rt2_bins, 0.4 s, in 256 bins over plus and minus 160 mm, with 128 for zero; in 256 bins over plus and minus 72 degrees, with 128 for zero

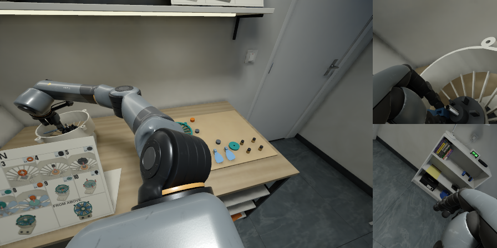R 435 -267 267, 0 0 -100, 100 1 0, 96, tips 17 -13 122, 29 106 123, 6 107 125, -18 107 121. L -428 686 150, -10 5 -99, 64 -76 -10, 1, tips 16 -33 124, 24 -55 125, 6 -45 66, -13 -42 58. Base. Head 76 40. Camera 70 84 554, 19 75 -64, 97 -24 0

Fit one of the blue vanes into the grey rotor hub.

0 128 128 128 128 128 128 0 128 128 128 128 128 128 128 128 128 128 128 128 128 128 123 128 128 128 255 129 130 129 129 126 129 128 128 129 128 128 129 128 128 128 128 128
